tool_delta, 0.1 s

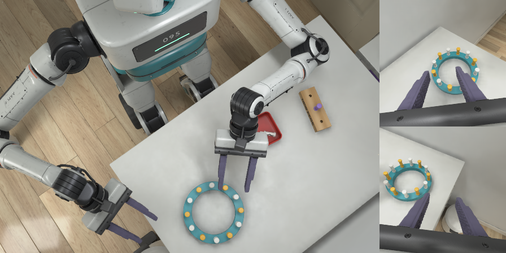R -134 1064 -63, 58 71 -41, -57 0 -82, 60. L 108 1056 50, -7 70 -71, -100 -1 8, 61. Base. Camera 1221, -1 98 20, 100 1 0

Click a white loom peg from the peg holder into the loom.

done
